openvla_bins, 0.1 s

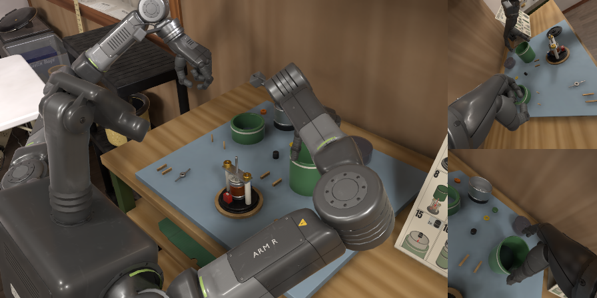R 200 -10 1033, 6 81 58, 74 -43 52, 96, tips 15 -12 123, 24 105 124, 6 106 126, -10 40 66, -22 39 59. L -73 -155 1173, 5 81 59, -90 -22 38, 4, tips 17 -33 107, 18 -61 108, 7 -43 74, -10 -40 66, -22 -39 60. Base. Camera 745, -6 -81 -59

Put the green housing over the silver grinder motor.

128 132 131 128 128 128 255 128 128 128 128 128 128 128 128 128 128 128 128 128 128 128 128 128 128 128 128 128 12 128 128 128 128 128 128 128 128 128 128 128 128 128 128 128 128 128 128
